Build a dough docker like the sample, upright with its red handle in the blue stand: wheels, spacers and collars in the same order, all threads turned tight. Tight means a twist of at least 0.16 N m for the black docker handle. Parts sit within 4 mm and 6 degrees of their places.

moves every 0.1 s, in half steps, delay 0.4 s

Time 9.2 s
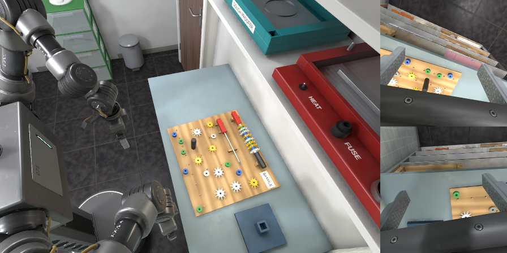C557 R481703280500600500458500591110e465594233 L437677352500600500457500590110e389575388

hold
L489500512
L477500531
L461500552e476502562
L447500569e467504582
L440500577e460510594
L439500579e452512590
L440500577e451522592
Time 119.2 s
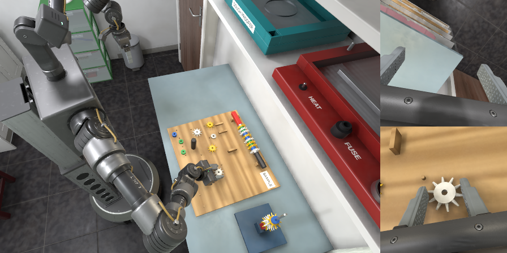C557 R540752344570564530539500408045e484671267 L422676469500600500447500585110e372583505

R500496500
R500478500
R502454496
R510430481
R523416465501500498500
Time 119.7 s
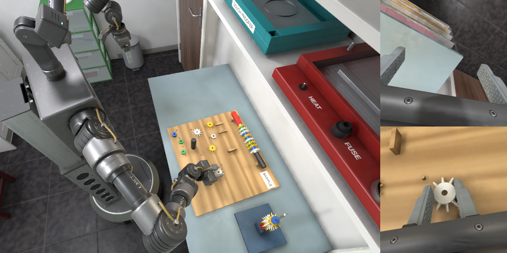C557 R540752344570564530539500408032e484671267 L421676469500600500447500585110e372583505

R532412449
R537414440501498498500
R539416437e449454463
R540416438501500498500
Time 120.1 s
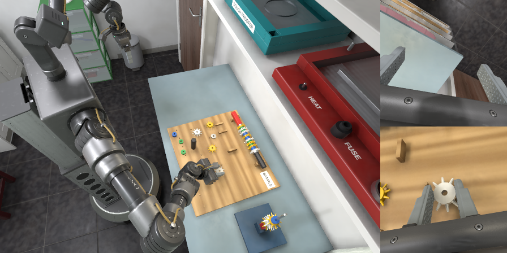C557 R542741341571564530539500408032e480663262 L422676469500600500447500585110e372583505

R540416438502500496500
R540416438
R539416440
R539416440501500498500
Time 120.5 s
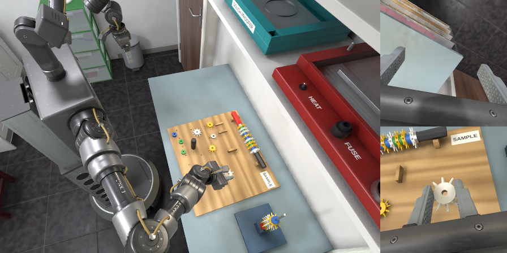C557 R548726331571563531540500408032e472654256 L421677469500600500447500585110e372583505

R540416438
R540416438501500498500
R540416438500500496500
R540416438
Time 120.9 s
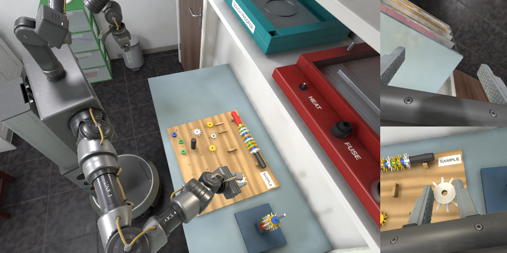C557 R558706316572562532540500409032e462648252 L421676469500600500447500585110e372583505

R540416438
R540420438501500498500e520508509
R543446432
R547474430501500498500
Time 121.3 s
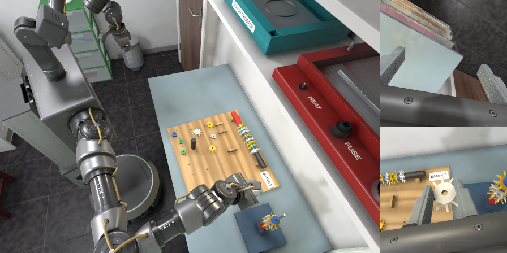C557 R566689303573560533541500409032e460646251 L421676469500600500447500585110e372583505

R541498436
R532508449
R518508471
hold
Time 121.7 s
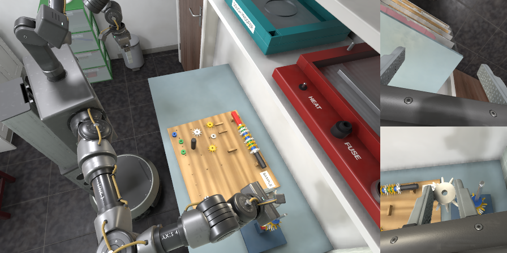C557 R574675289574559533541500409032e465647253 L421676469500600500447500585110e372583505

hold
hold
hold
hold
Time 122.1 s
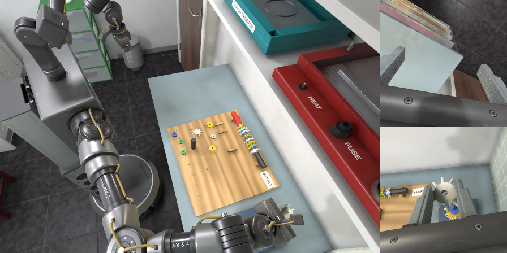C557 R580676281574559534541501409032e468648254 L422676469500600500447500585110e372583505

R502502501
R502506501500498500500
R500510500
R498510499
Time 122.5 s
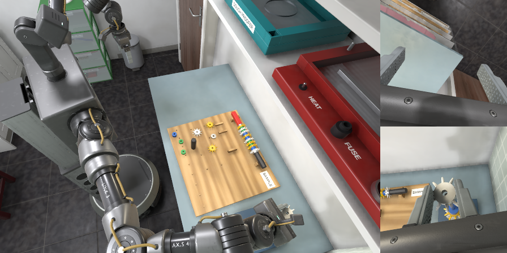C557 R580676281574559533541500409032e468648254 L422676469500600500447500585110e372583505

R496510500
R496510500
R496510500
R498510499
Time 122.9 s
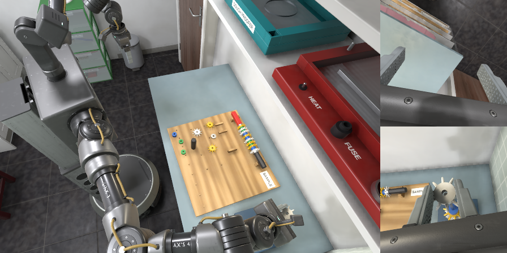C557 R580678281574559534542500409032e468648254 L422676469500600500447500585110e372583505

R498512499
R500510500
R500504500
hold
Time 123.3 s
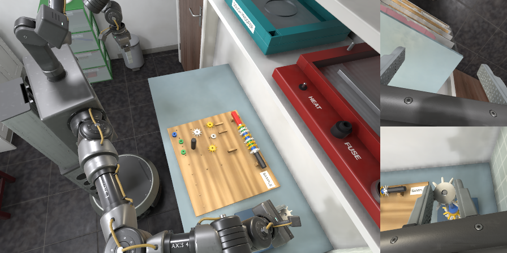C557 R580680280574559534542500409032e467648254 L421676469500600500447500585110e372583505

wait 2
R500516500497500505500
R502536501493500512500
R504556502494500511500
R504566502496500507500
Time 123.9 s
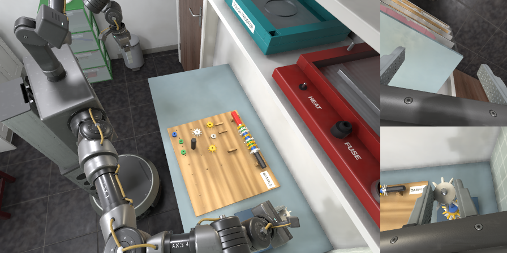C557 R580681280574559534542500409032e466648253 L422676469500600500447500585110e372583505

R502566501
R500556500
R500540500
R500526500500500500517
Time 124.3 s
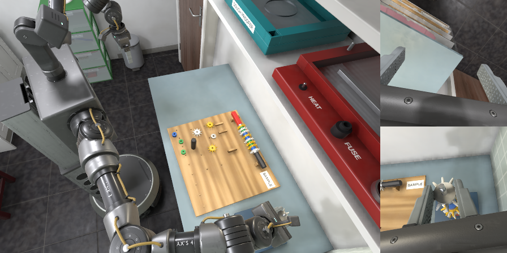C557 R580688281570564532542500409032e469649255 L421676469500600500447500585110e372583505

R500512500
hold
hold
R496498500
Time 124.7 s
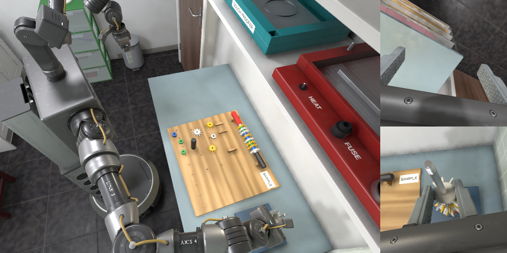C557 R580700281569565532542500409032e470650255 L421676469500600500447500585110e372583505

R487486495
R472474489
R443474483e444478472
R418484488500496500493e424468468
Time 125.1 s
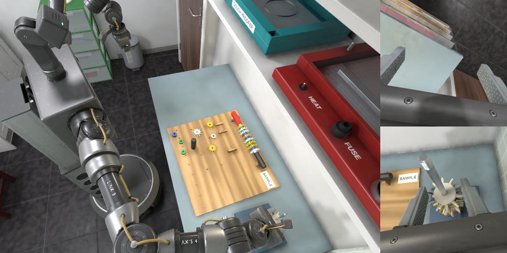C557 R580701281569565532542500409049e469650255 L422676469500600500447500585110e372583505

R414506520503484499500e432472475
R421528557502472501500e452486483
R433538582502466501500e473496490
R439544588500464500500e488500496
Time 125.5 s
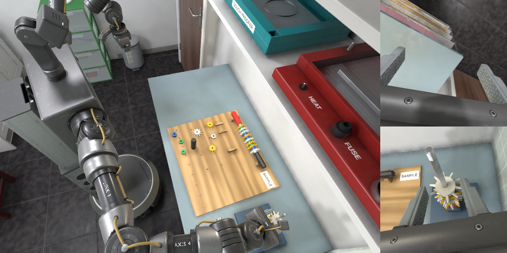C557 R575698279569565531542500409049e463647252 L422676469500600500447500585110e372583505

R439544588500464500500e495504497
R435542587500464500500e499508497
R433542586500464500500
R436542586502464501500
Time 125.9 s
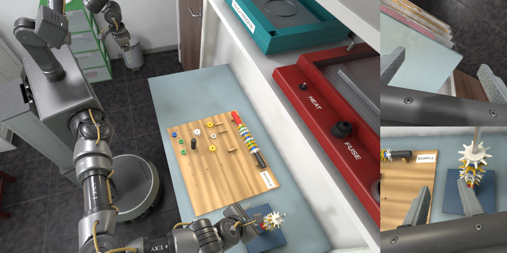C557 R558701288563565542555500417042e453643248 L421676469500600500447500585110e372583505

R435544587502462501500
R436542586502462501500
R434544585500464500500
R434542585500464500500
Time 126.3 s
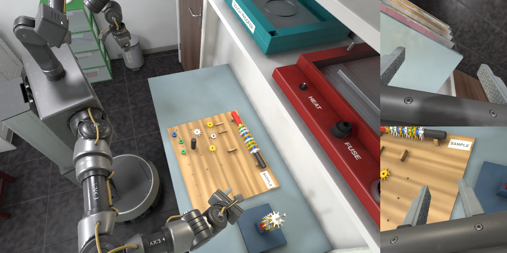C557 R543711308549565558576500436042e453644248 L421676469500600500447500585110e373583505

R435542583500464500500
R435542583500464500500
R436542581500466500500
R435542583500464500500
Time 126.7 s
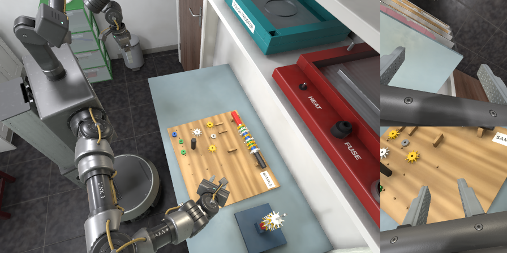C557 R532720324534565568589500455042e457646249 L422676469500600500447500585110e373583505

R436540581502464501500
R433542582502464501500
R434542580500466500500
R434542580500466500500
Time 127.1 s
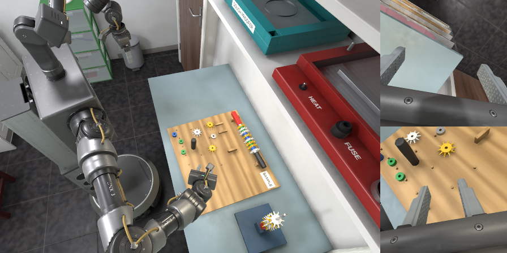C557 R518729341516565575598500479042e466650253 L421676469500600500447500585110e373583505

R439538574500466500500
R448534563500470500500
R466520538500482500500
R485508515
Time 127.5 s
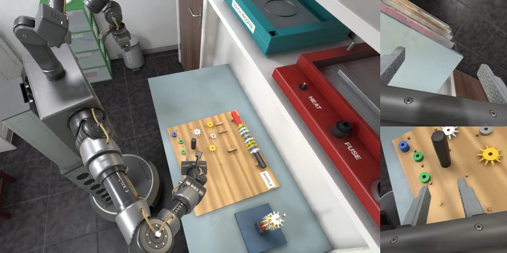C557 R503738360494564577600500507042e480662262 L421676469500600500447500585110e373583505

hold
hold
hold
R500512504
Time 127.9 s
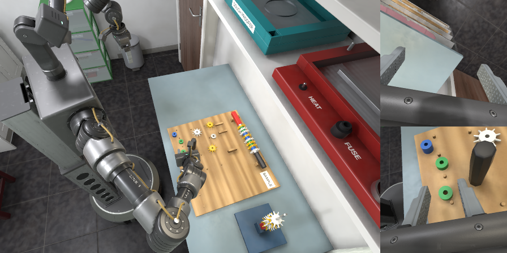C557 R494744371481564575597500524042e486668268 L422677470500600500447500585110e373583505

R498524508
R497530510
R498528508
R500526504
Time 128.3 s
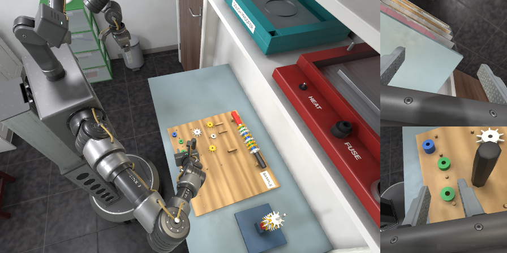C557 R494744371481564575597500524042e486668268 L421676469500600500447500585110e373583505

R499522502
R498512499
hold
R500500500
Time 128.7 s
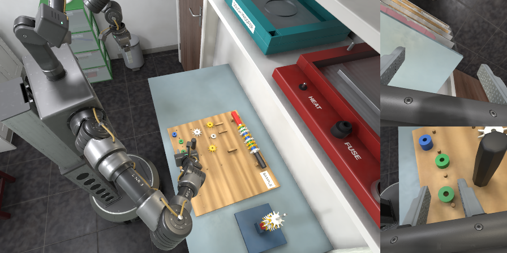C557 R494750373481564575597500524042e488672271 L422676469500600500447500585110e372583505

R500500500498500499460
R500500500498500499460
R500500500500500500460
R500500500500500500462
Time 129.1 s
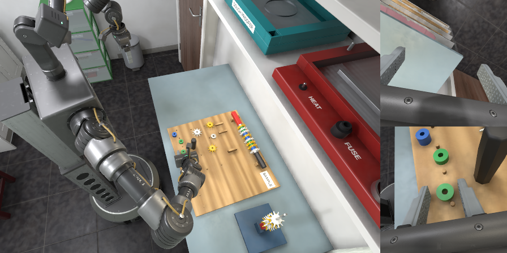C557 R493753373481564575597500524042e488673271 L421676469500600500447500585110e372583505

hold
hold
R500496500
R500478500
